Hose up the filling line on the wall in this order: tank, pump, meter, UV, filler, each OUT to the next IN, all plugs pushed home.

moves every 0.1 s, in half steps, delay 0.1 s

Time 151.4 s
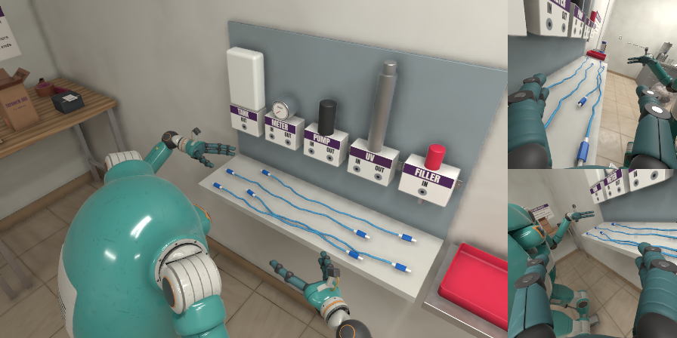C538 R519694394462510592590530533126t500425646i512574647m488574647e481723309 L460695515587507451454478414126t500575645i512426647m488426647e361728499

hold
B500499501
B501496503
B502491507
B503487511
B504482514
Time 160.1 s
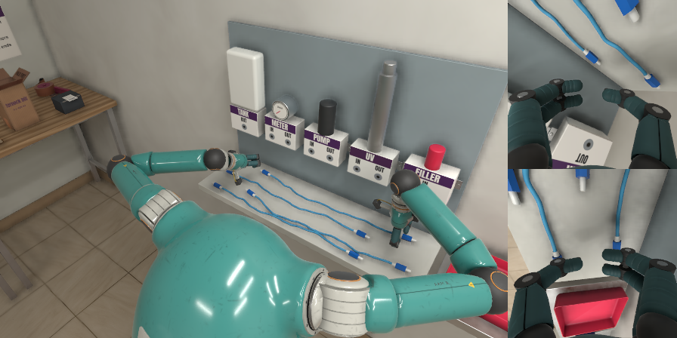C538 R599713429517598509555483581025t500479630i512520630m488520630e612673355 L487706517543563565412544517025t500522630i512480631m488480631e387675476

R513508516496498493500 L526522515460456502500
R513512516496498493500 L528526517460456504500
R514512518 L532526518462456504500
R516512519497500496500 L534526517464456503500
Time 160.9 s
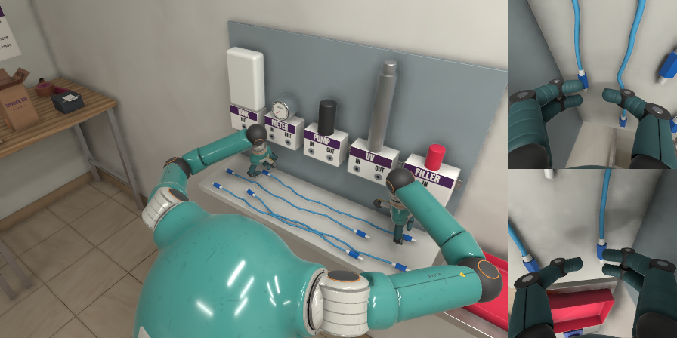C538 R605718436525597505552483584025t500479630i512520630m488520630e610675363 L499718523506594535425528439025t500522630i512480631m488480631e425687489

R503502504 L505506505496494499500e507488505
L503504504498498500500
L500498502500498500500
hold
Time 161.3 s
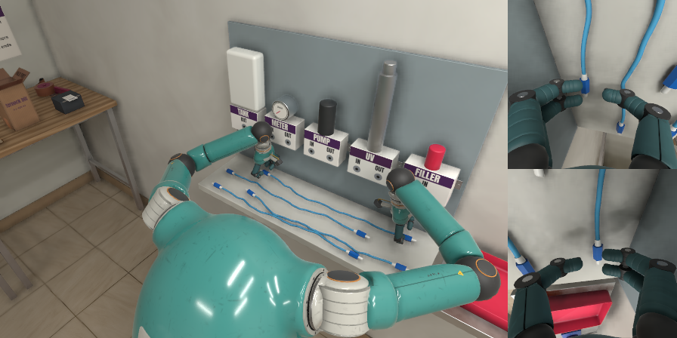C538 R606719437525597505552482584025t500479630i512520630m488520630e610675364 L501719525504595530430524433025t500522630i512480631m488480631e428685490

L500500500
hold
L500502502
R505506505 L504506507500498500500
R508514511498500500500 L507514515500496500500
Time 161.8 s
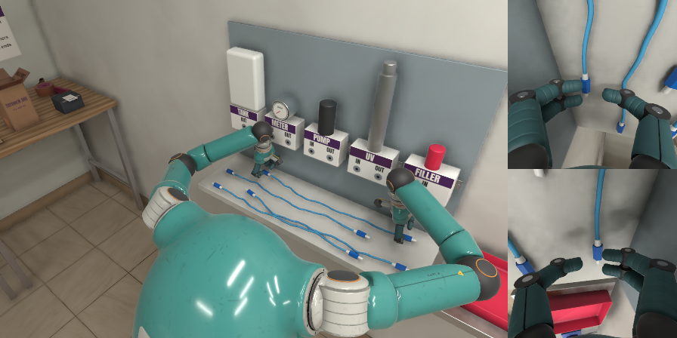C538 R606719437525597505552482584025t500479630i512520630m488520630e610675363 L501720525504595530430524432025t500522630i512480631m488480631e429685490

R509522516 L510522520500494498500
R508526517 L510528520500494498500
R504530509 L505530513
R503528504 L501528504
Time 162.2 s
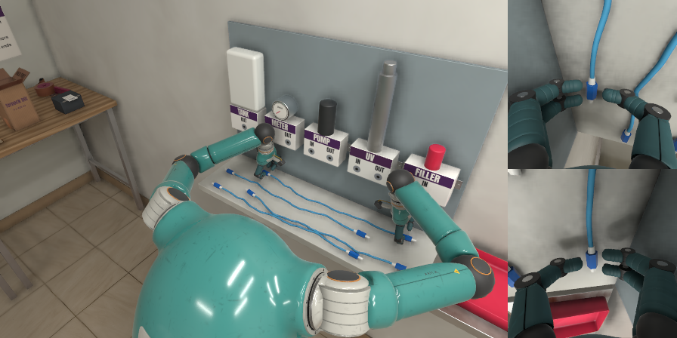C538 R608724441525597504552483584025t500479630i512520630m488520630e609677366 L503725529503595530433524430025t500522630i512480631m488480631e431686489

R500522500 L500522500
R500516500 L502516500
R500510500
L500508500
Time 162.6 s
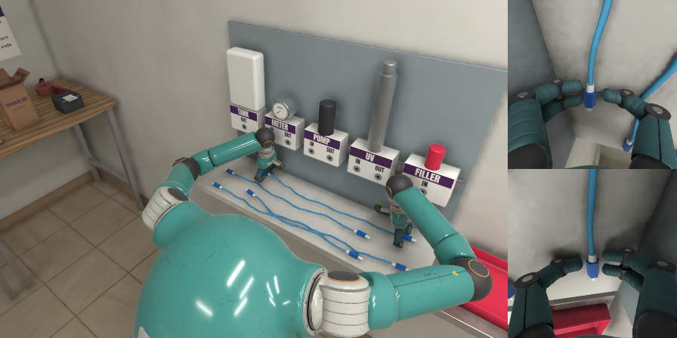C538 R608728441525597504552483584024t500479629i512520630m488520630e608679366 L503728529503595530433525430025t500521629i512480631m488480631e431688489

Rt500499501
hold
L500506500
R502502500t500498502 L498504500498498502500
R501498496498502500500 L496500499498494502500
R496498489496508503500 L488500492495490505500t500502501
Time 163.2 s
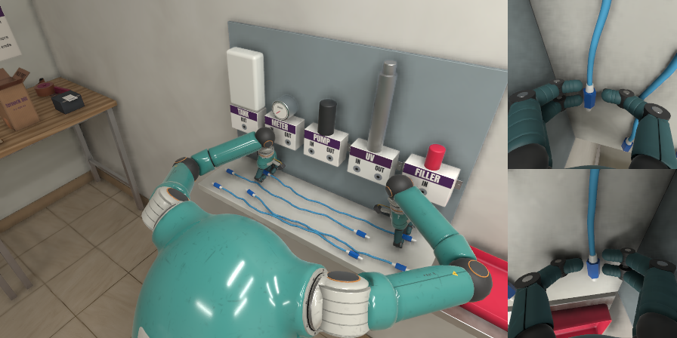C538 R608728441525597504552483584024t500480628i512520630m488520630e608679366 L503728529502596529433523429024t500520629i512480631m488480631e432688489

R491500484495510503500t500498502 L484500483493486506500
R488500482493510504500 L483500479491484508500t500502501e503492504
R488502482491512504500t500498501 L483502479489484508500e503484505
R489502486493510504500e501492504 L484504483491486508500e501484504
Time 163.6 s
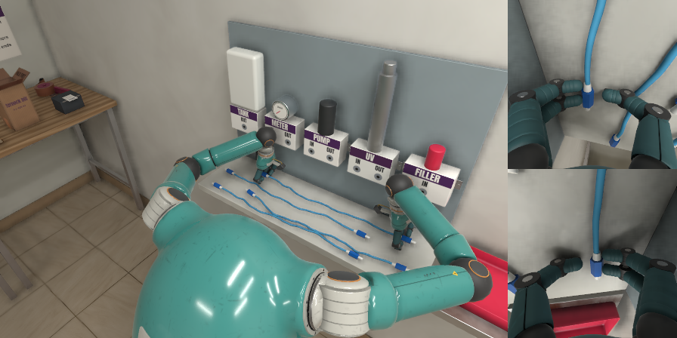C538 R606728437523597498558488581025t500478630i512520630m488520630e608680366 L500729526495597524440517422025t500522630i512480631m488479631e432687489

R491504487495508503500e502486502 L489506484493488507500e501488504
R494506491496506503500e502488500 L494508489495492505500t500499500e500490502
R497508496t500501500e502492500 L497508495e498494502
Rm500500501 L498508498m500501500e496498501
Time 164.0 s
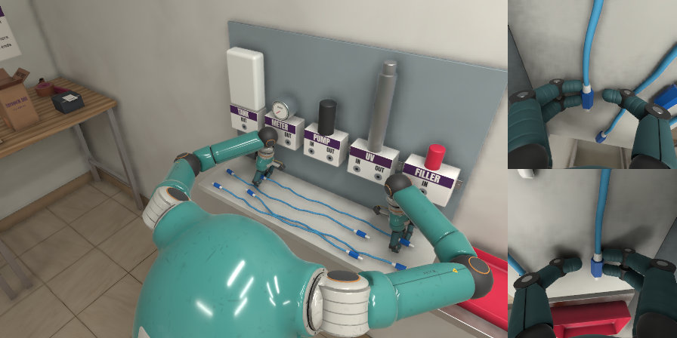C538 R604728435520598493563493577026t500478630i512520630m488521630e608677366 L497729523489598519446510416025t500521629i512479631m488479630e433684490

Lt500501500
hold
Lt500502501
Rt500504501i500496501 Lt500497501i500504500m500500501
Rt500504500 L500506500498498500500t500496501i500505500
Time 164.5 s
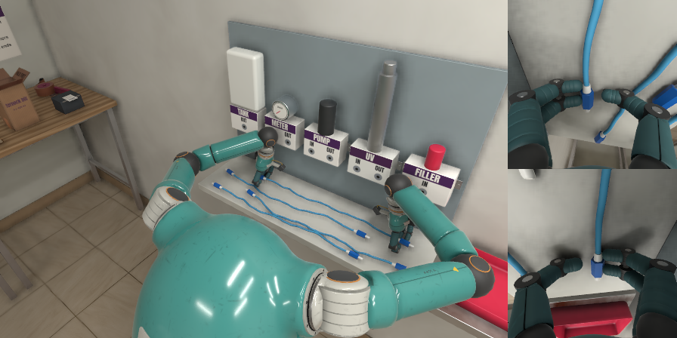C538 R604728434520598493563493577025t500479629i512520630m488521630e609677366 L497729523489598519447510416024t500521629i512479630m488479630e432684490

Rt500504500i500500501 L500506500498494500500e502492502
Rt500503500i500502500 L502506500t500497500i500499500
Rt500503500
Lt500498500
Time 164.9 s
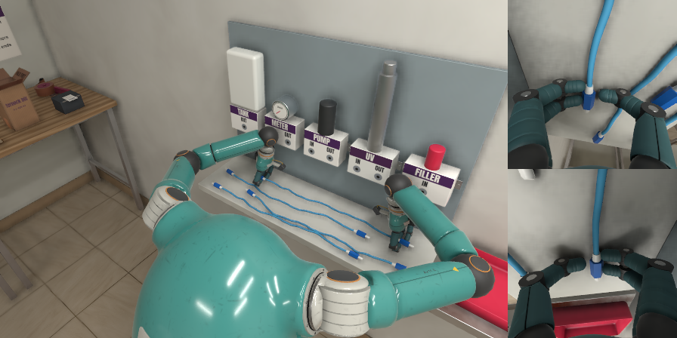C538 R604728435520598493563493577019t500484629i512519630m488521631e609676366 L497729522488598517449509414018t500516629i512483630m488479631e433682491

Rt500502500 Lt500498501
Rt500502500 Lt500498501
Rt500502500 Lt500498501
Lt500498501
Rt500502500
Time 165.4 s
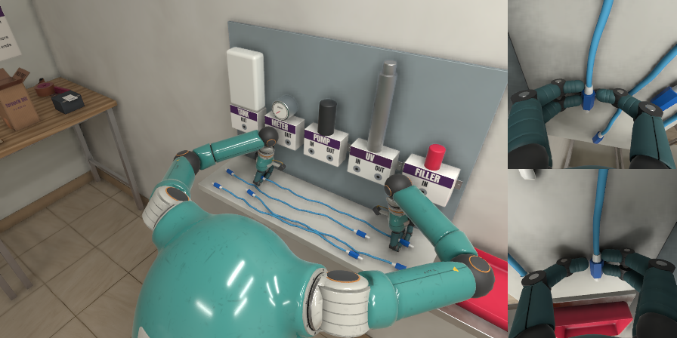C538 R604728434520598493563493577016t500487629i512519630m488521631e609677366 L497729522488598517449509414016t500513629i512482630m488479631e433682491

Lt500498501
Lt500498500
Rt500502500 Lt500500499i500502500m500503499
Lt500494495i500507497m500509496
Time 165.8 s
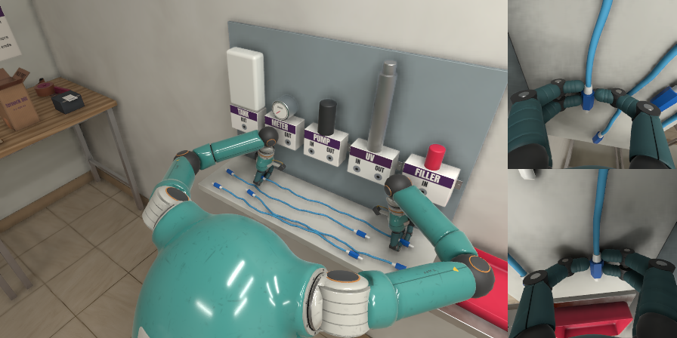C538 R604729434520598493563493577015t500488629i512519630m488521631e609677366 L497729522488598517449509414014t500511629i512481630m488479631e433682491

Lt500489491i500512494m500514493
Rt500502497i500496499m500495498 Lt500487491i500512495m500513494
Rt500508493i500491496m500489495 Li500512495m500513494
Rt500513490i500487494m500485493 Lt500489493i500510496m500512495
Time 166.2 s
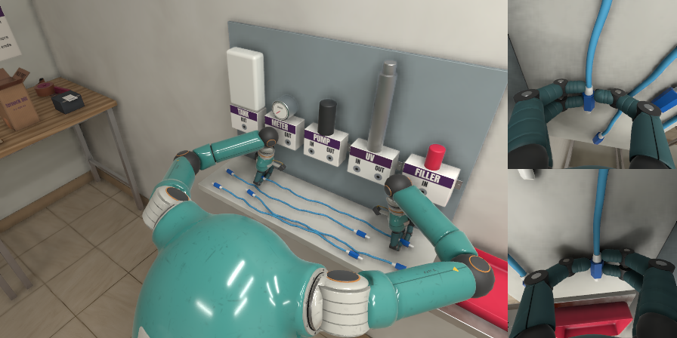C538 R604729435520598493563493577012t500490628i512518629m488520630e609677366 L497730522488598517449509414010t500510627i512485629m488482629e433683491

Lt500487492i500511495m500513494
hold
Ri500489495 Li500512495
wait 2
R500496500 L500498500
R498488500 L500490498e495484505
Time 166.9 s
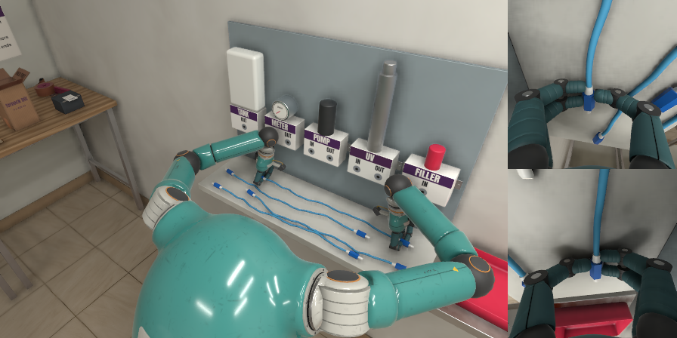C538 R604729434520598492563493577010t500491627i512516628m488518629e609677366 L497730522488598517449509414010t500510627i512485629m488482629e433683491

R497474496504500497500t500511494i500490496m500488495 L495476497505502497500t500488493i500511495m500513495e481470508
R494460491509498494500t500508496i500492498m500491497 L491462494509502492500t500491495i500508496m500510496e466470505
R491446486514496489500i500492497m500491496 L482448490512506487500
R486440480518492488500t500509495m500490496 L475440489515512485500
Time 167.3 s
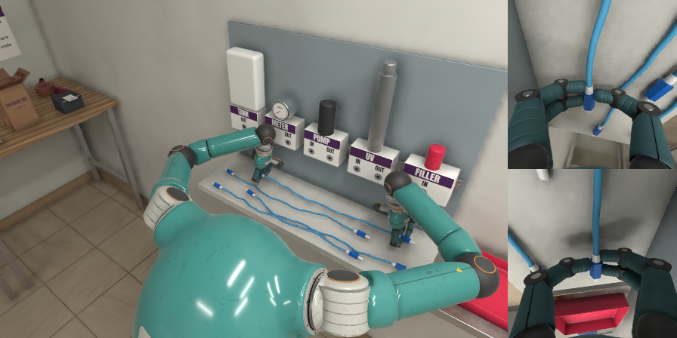C538 R603722433523597497562488578010t500490627i512516630m488518630e610675365 L496723521492597522448515416010t500510628i512485630m488482630e429678492

R484440481520484488500 L473440487517518482500t500490494i500509496m500511495
R483446485520478490500t500510494i500491496 L474442485515524483500t500488492i500510495m500512494
R480452490517474492500t500512493i500490495m500488494 L482448483511530485500t500486491i500512494m500513493
R475460497515472495500t500513491i500488494m500487493 L491454484508532488500t500486490m500514493
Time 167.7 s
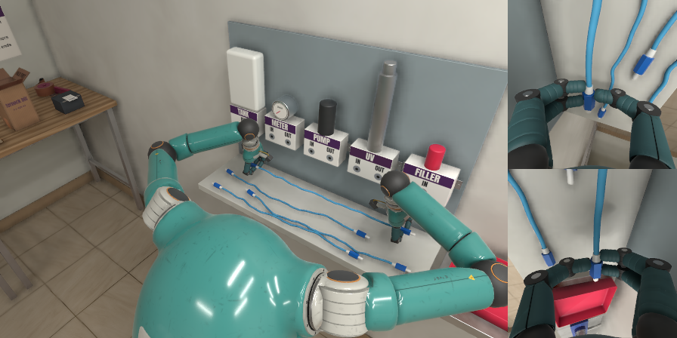C538 R600709430531594516549470582010t500490627i512516630m488518630e612669356 L491710518509594533439531427010t500510628i512485630m488482630e414672490

R472468504514468497500t500512492 L497462484506534491500t500487492m500513494
R471470508512468498500t500509495i500492496m500490496 L503466483506534491500t500491494i500509496m500510495
R470472512510468498500 L507470482504534491500e469494488
R469474517510466500500 L509472482504534491500
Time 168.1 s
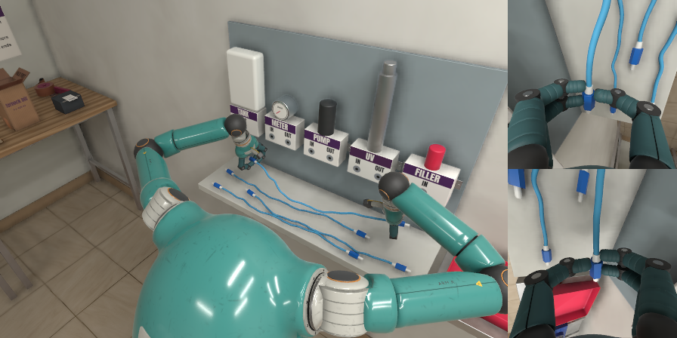C538 R593702431528591532528461588010t500490628i512516630m488518630e613665350 L491702514525591534425540447010t500510628i512485630m488482630e405667487

R469476519510466500500 L513476483504536491500
R469480519510468500500 L515478483502536491500
R468480521510468500500 L515480483502534491500
R466480523510466500500 L517480482502534491500t500489493i500510495m500511495
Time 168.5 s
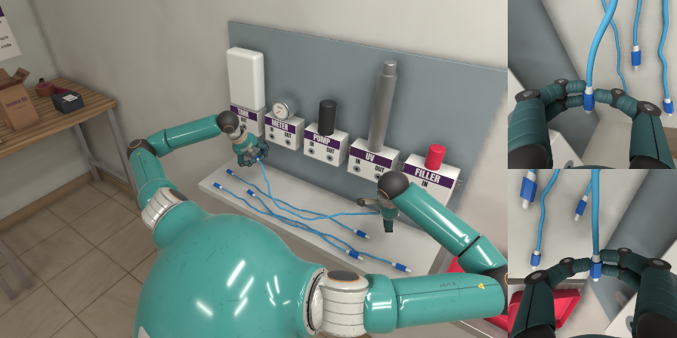C538 R586697436519588544505454589010t500490628i512516630m488518630e613664348 L494696510539588528417546470010t500510628i512485630m488482630e400665485

R466482525508466500500 L519482482502536491500t500490494i500509496m500510496
R466482525508468500500 L519482484502536491500
R467482527508468500500 L519484484502536491500
R467482527508466500500e498498513 L519484484502534491500
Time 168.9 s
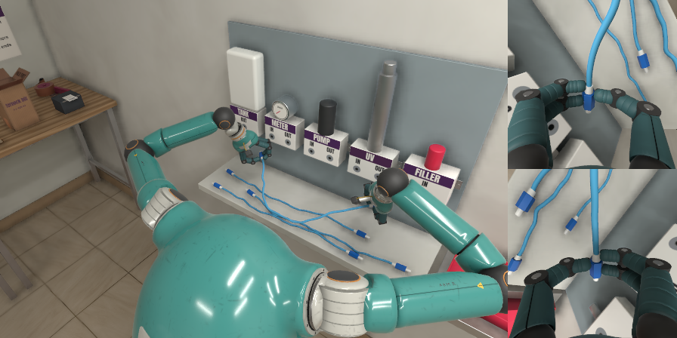C538 R578692441507584553483448584010t500490628i512516630m488518630e613665350 L498692506551584518415552494010t500510628i512485630m488482630e398665484

R467482527509466502500 L521484485502534491500
R469482529509468502500 L521484485500536492500
R469482529507468503500 L520484488500536492500
R469480529506466501500 L520482490502536491500
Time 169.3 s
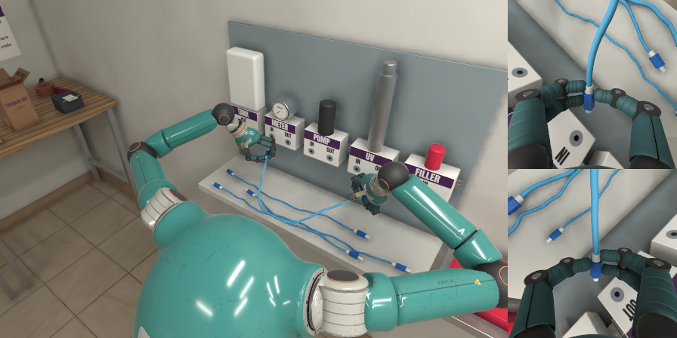C538 R571688448491581558463443574010t500490628i512516630m488518630e613665353 L503688502559581504420557517010t500510628i512485630m488482630e400668485

R471480528506466501500 L520482490503536493500
R475482528506466501500 L520482490501536496500
R479482529504466501500 L519484494501536496500
R482482530504468501500 L520484500501534496500
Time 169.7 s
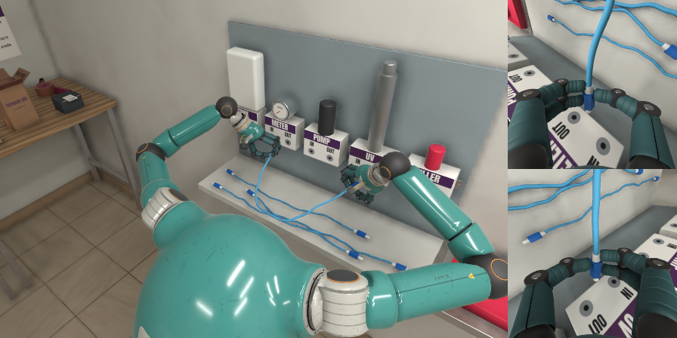C538 R564684454476578557446440559010t500490628i512516630m488518630e612667359 L507684500561578488430560539010t500510628i512485630m488482630e405671487

R488484531504470499500 L519486504502530498500
R495490527502476500500 L518488507502526498500
R500494518500484500500 L514492507502518498500
R500496512500490500500 L509496506502508500500
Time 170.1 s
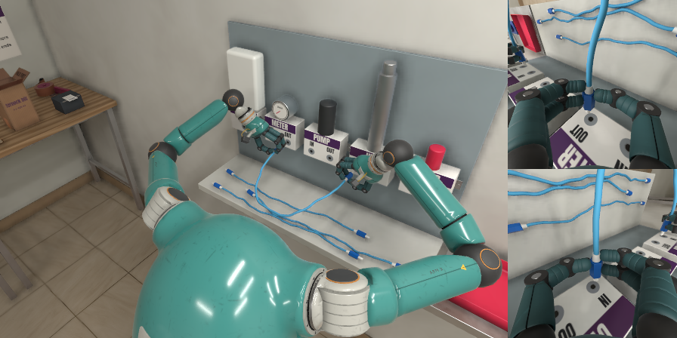C538 R562681460464577552435439546010t500490628i512516630m488518630e610668367 L511681501559577476442562553010t500510628i512485630m488482630e414672490

R499498506 L505500503500504500500
R501500504 L502500502
hold
hold
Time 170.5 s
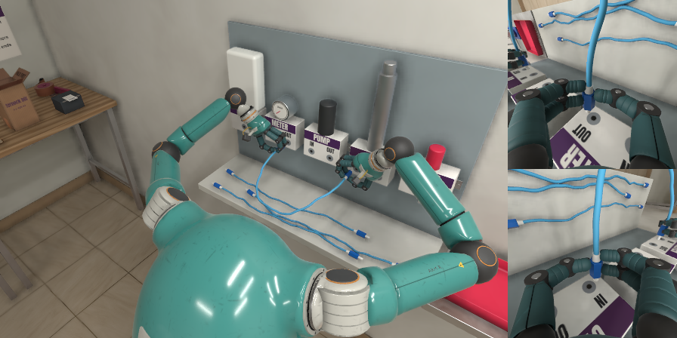C538 R562680461463577551434439544010t500490628i512516630m488518630e609668369 L512681501559577474444562555010t500510628i512485630m488482630e417672491

hold
R507502503 L503502505500498502500
R514506507 L507504513498496502500
R519510512500502500500 L510506518496494503500
R521512514 L512508520496494503500
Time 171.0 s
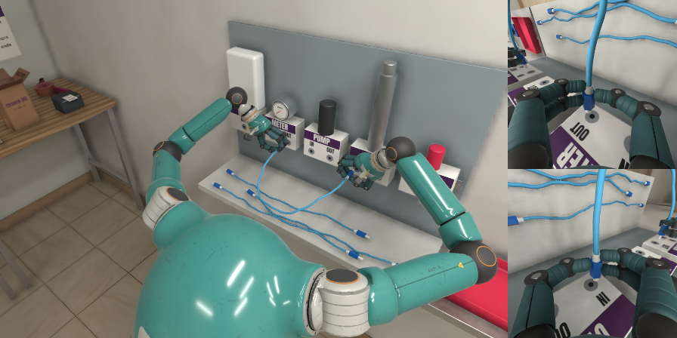C538 R564681462463577552434439544010t500490628i512516630m488518630e609668369 L513682503558577475442561554010t500510628i512485630m488482630e418672491

R517508515 L514504520
R513502516 L513502516
R511500512 L508500511
R508500509 L506500509t500489493i500510495m500511495
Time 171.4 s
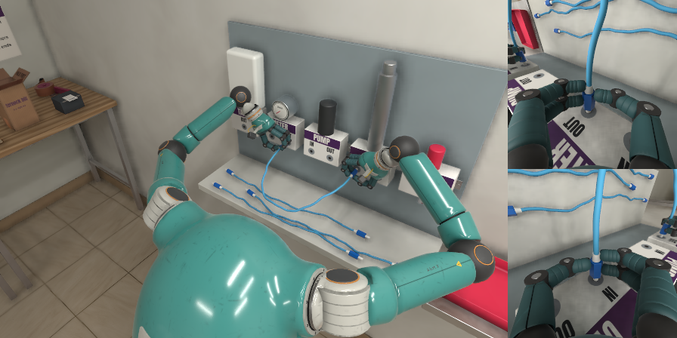C538 R567682466463577552434439544010t500490628i512516630m488518630e609669371 L516683507558578475440561552010t500510628i512485630m488482630e422672492

Rt500510494i500491496m500489495 L506500507t500488492i500511494m500512494
Rt500512492i500489495m500488494 L506500507500498500500t500486491i500512493m500514493
Rt500513491i500488494m500487493 Lt500485490i500513493
Rt500514491i500487494m500486493
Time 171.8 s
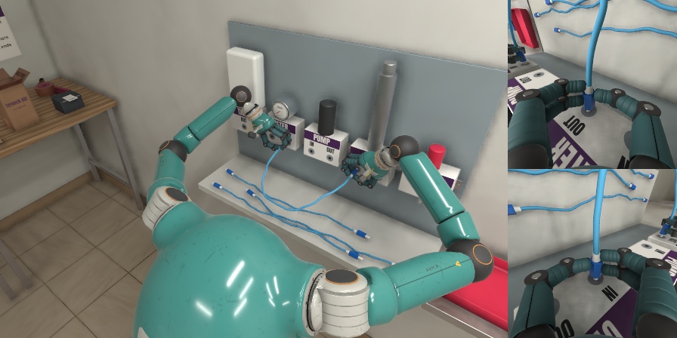C538 R567682466463577552434439544010t500490628i512516630m488518630e608669371 L516682507558577475440561551009t500510628i512485630m488482630e423672492

hold
hold
R508500509502502498500 L506502507502502500500
R511500512503502495500 L508502511504502497500
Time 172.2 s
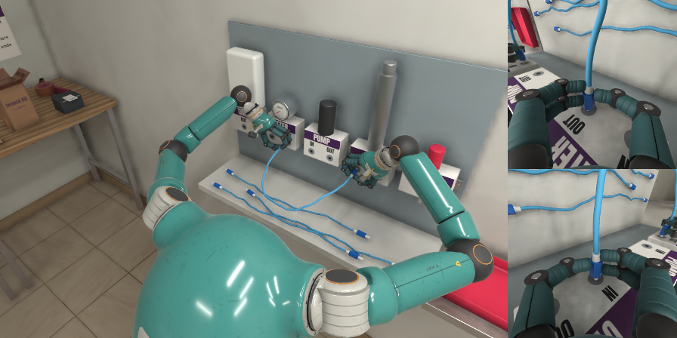C538 R567682466463577552434439544009t500490628i512516630m488518630e608669371 L516682508558577476440561552009t500510628i512485630m488482630e423672492

R516502517505502497500 L511502516504500497500
R516502517505500497500 L516502519504500497500
R518500519 L517502521504500497500
R519500521 L517502523
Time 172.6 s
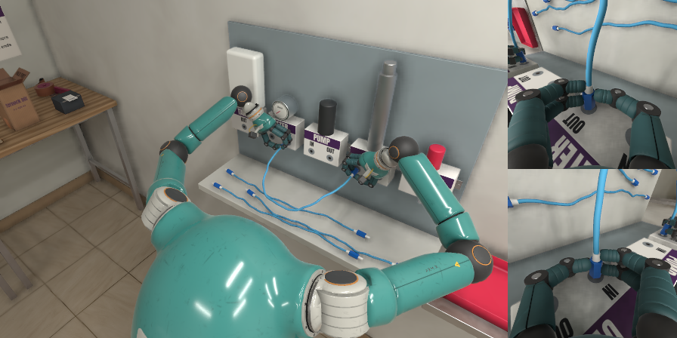C538 R568683467465577554432440542009t500490628i512516630m488517630e608670371 L517683509559577477442561554009t500510628i512485630m488483630e424672492

hold
hold
hold
hold
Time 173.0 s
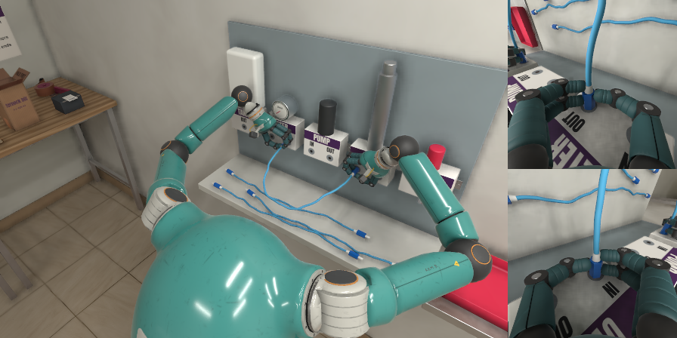C538 R569683468466577554432440542009t500490628i512516630m488517630e608670372 L518683509559577477442561554009t500510628i512485630m488483630e425672492

hold
R511502512
R510502510
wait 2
R508500509 L509500513
R506500507500500500500 L506500507500500500500t500486491
R505500503t500507495i500492496m500491495 L503500504t500493495i500508496m500509495
R502500502t500494499i500501499m500500498 L502500502t500505500i500498499m500500499
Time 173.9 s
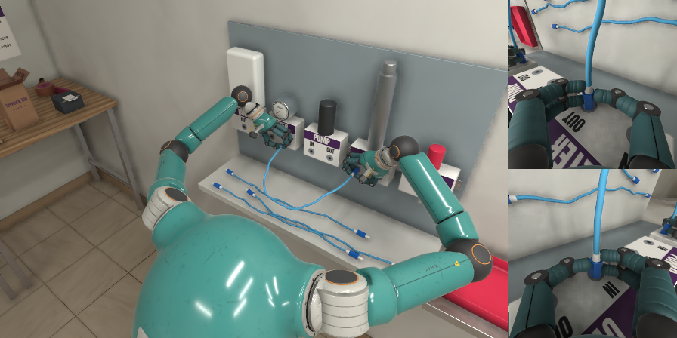C538 R569683468466577554432440542009t500490628i512516630m488517630e608670372 L518683509559577477442561555009t500510628i512485630m488483630e424672492

R502500502t500485503i500507501m500506500 Lt500515502i500491501m500493500
R502500500t500484504i500509501m500508501 Lt500516502i500490501m500492500
R502500498t500488502i500509501m500507501 L498502500i500491501m500492501
R497498495t500496500i500504500m500503500 L495500495t500505500i500496500m500497500
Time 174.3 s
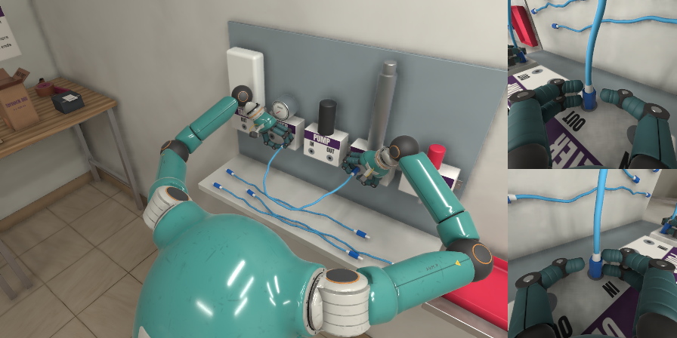C538 R569683468466577555432440542026t500478630i512521630m488522630e608669371 L518683510559577477442561554027t500522629i512478630m488478630e424672492

R496496491i500501500 L493496493t500501500i500499500m500499500
R495496487i500499500 L488494492
R493490477 L479490488
R491484465500502500500 L468484484e464486495
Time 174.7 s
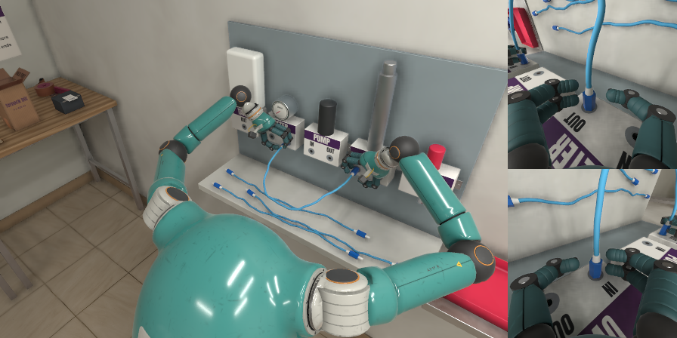C538 R568682466466577555432440542034t500474630i512525631m488525630e609669370 L516682508559577477442561554035t500527629i512475631m488475630e422672492

R493482455498508498500 L456482485500498502500
R499486447496514499500 L449486488500494502500
R512494449494522499500e512476451 L450496494500492502500
R521506451492530500500t500504499i500496500m500496500 L453508501500488502500t500495500i500504500m500504500
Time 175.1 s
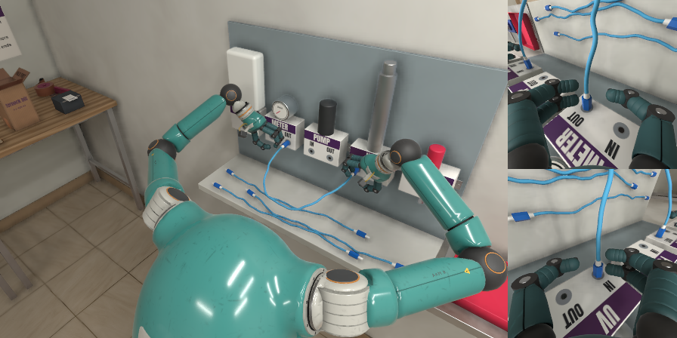C538 R567679457470578555434441547033t500474630i512525631m488525630e611667363 L507679505560578479441560553035t500527630i512475631m488475630e413669490

R524516456490534500500t500502499i500498500m500498500 L460516506503484504500t500497499i500502499m500502499
R525526462490534500500t500508497i500494498m500494498 L469526506503482504500t500492497i500506498m500506498
R523530465489536498500t500500499i500499500m500499500 L474530503503480505500t500500499i500501500m500501500
R521534465487536498500t500505498i500494498m500495498 L478534501504478507500t500495498i500505499m500505499
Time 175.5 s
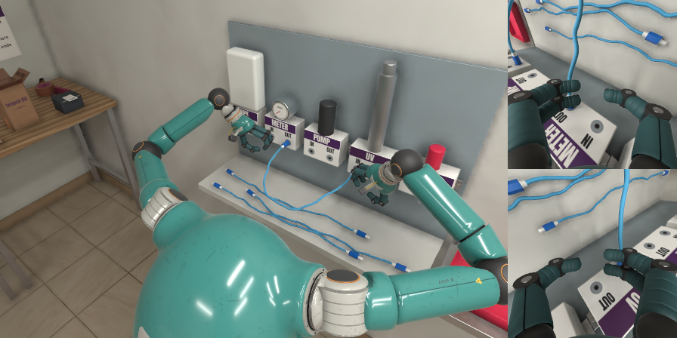C538 R573682447484581556448445565027t500478629i512522630m488522630e613663353 L498682506560579487434558547028t500522629i512478630m488478630e402668486

R519534465487536498500t500499502i500500501m500500501 L479536498504478507500t500501502i500500501m500500501
R517536466487536498500t500502500i500497500m500497500 L481538496504478507500t500498500i500503500m500503500
R515536464487536498500t500498501i500502501m500502501 L484538493504478509500t500502502i500499501m500499501
R515536464485536499500m500501501 L486540491504478511500
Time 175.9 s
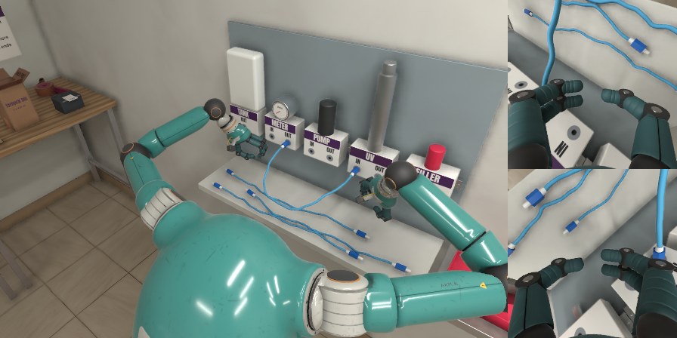C538 R578690439500586551468452582022t500480629i512519630m488519630e613662348 L494690506557582499423553536023t500520629i512480630m488480630e394667482

R517538466485536499500t500498501 L486540491505476513500
R518538468485534499500 L488538492505476515500
R517538466486534501500 L490538492503478516500
R517538466484536501500 L490538492501478516500
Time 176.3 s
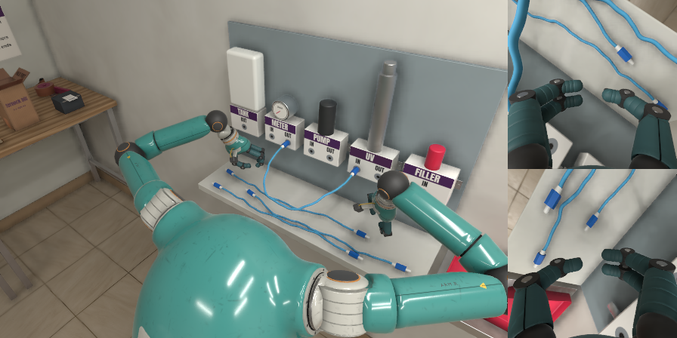C538 R582698431513591540492461592025t500478629i512520630m488520631e613662347 L490699504547587511413544524025t500522630i512480630m488480630e392665480

R520538467484536499500 L490538492502478518500
R520534469484534499500 L493536493502478518500
R520536469484534501500 L493536495500478518500
R520536469482534504500 L493536493498480521500
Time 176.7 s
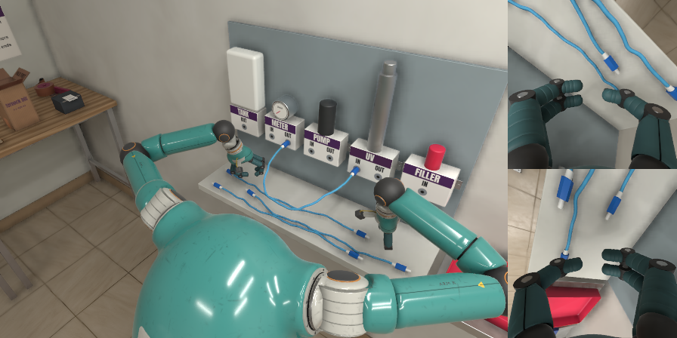C538 R586706424521595524517472594025t500478629i512520630m488520631e613664348 L488707503533592519406532509025t500522630i512480630m488480630e395667482

R522538469482534504500 L494536493498480521500
R522536469482532504500 L495534495498480521500
R521532471484530503500 L495532495496482519500
R516526476488526502500 L495526495495484517500
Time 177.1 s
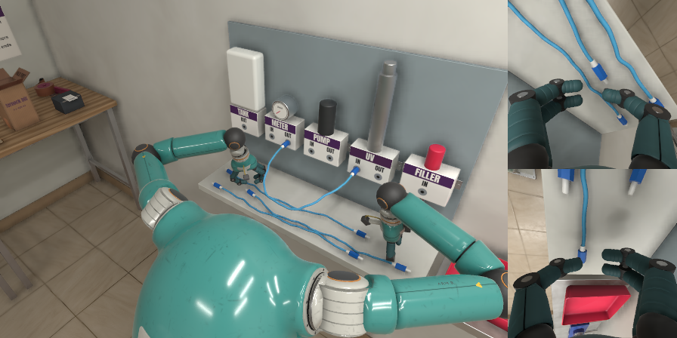C538 R591715416523597505542485590025t500478629i512520630m488520631e613667348 L486715502515596522402517493025t500522630i512480630m488480630e403671486

R511518483490516502500 L497518496497488513500
R506512491494508501500 L500510498499494506500
R503506495498506500500 L500506498500498502500
Re502494498 L498504498500498502500
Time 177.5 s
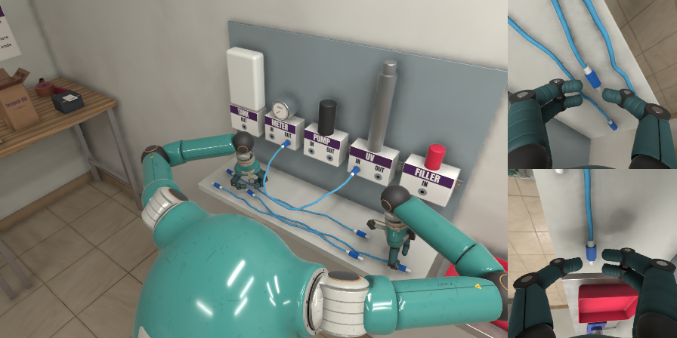C538 R594719412521598495554492584025t500478629i512520630m488520631e613668348 L485720501504598520402508484025t500522630i512480630m488480630e409674488

hold
R500500500
hold
hold
R500512502498500502500 L503512504498498500500
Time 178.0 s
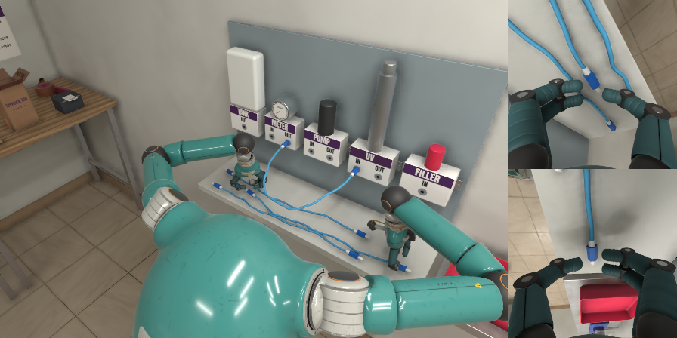C538 R594719412521598495555492583025t500478629i512520630m488520631e613668348 L485720501503598521402507483025t500522630i512480630m488480630e409675488

R501524504 L505524505498494500500
R501534504 L505534505498494500500
R502536502 L505534503500496500500
R502528500 L502528502500494498500
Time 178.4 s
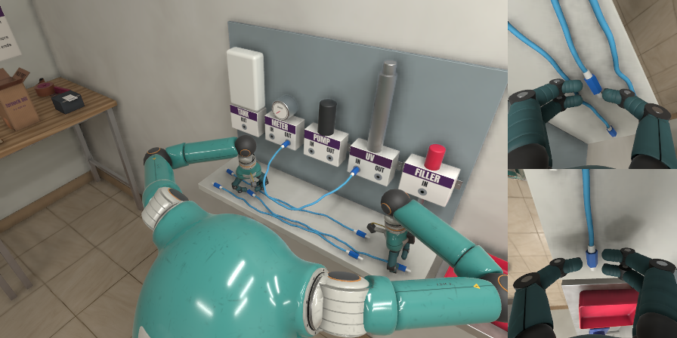C538 R594724413520598494555494583025t500478629i512520630m488520631e613670348 L486725501502598519402506480025t500522630i512480630m488480630e410677488

R500516500 L502516500500492498500
R500508500 L502508498502486500500
L501504496500480502500
L503500495500476500500
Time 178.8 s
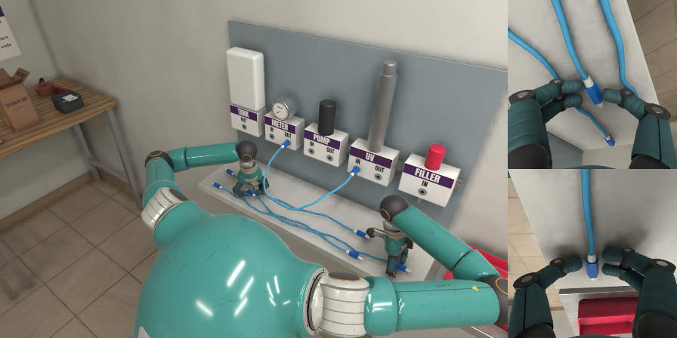C538 R594728413520598494555494583025t500478629i512520630m488520631e613672348 L486729502502598520404507473025t500522630i512480630m488480630e411680487

L504500497500474500500
L504500497500474500500
L502500498500474502500
L504500497502474502500e513490505
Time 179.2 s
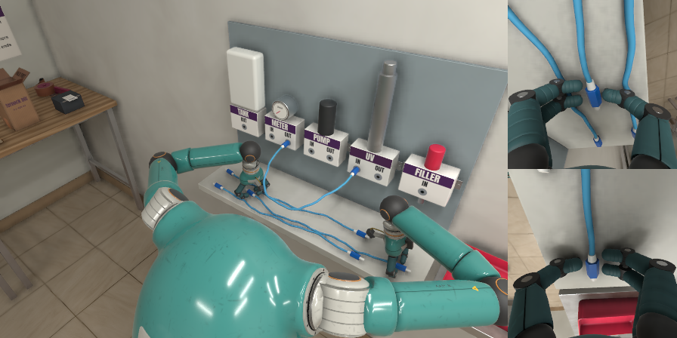C538 R594728413520598494555493583025t500478629i512520630m488520631e613672348 L487729501498598520411507455025t500522630i512480630m488480630e414681488

L503500495502476500500e507480507
R500502500 L501500496500478500500
R500504500 L502504498500482500500
R500504500 L502504500500488500500
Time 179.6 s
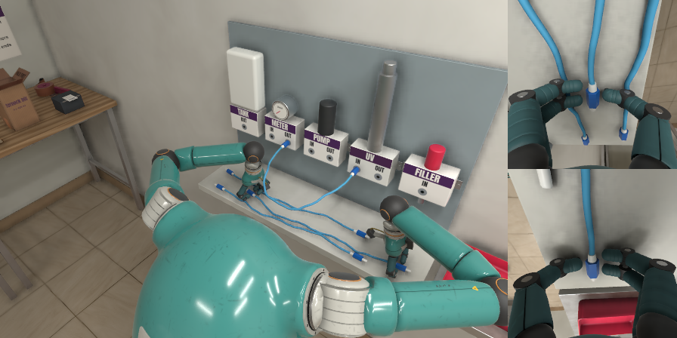C538 R594728413520598494555494583025t500478629i512520630m488520631e613672348 L487729500493598520420507440025t500522630i512480630m488480630e416679489

R500506500 L502506500
hold
Ri500501501
hold
Rt500500501 Lt500499499
Rt500504501i500497501m500496500 Lt500495499i500504500m500504500
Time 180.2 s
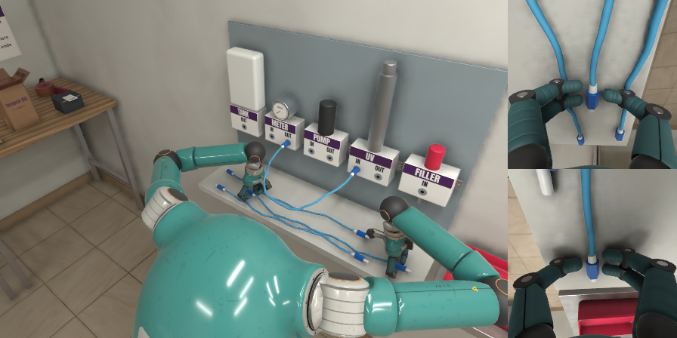C538 R594729413520598495555493583025t500478629i512520630m488520631e613672348 L487729500492598519424506436025t500522630i512480630m488480630e417680489

Rt500505501i500496501m500495500 Lt500494500i500505500m500505500
Rm500495500
Rt500503500i500496501m500495500 Li500505500m500505500
Rt500502500i500496501m500495500 Lt500496500i500505500m500505500
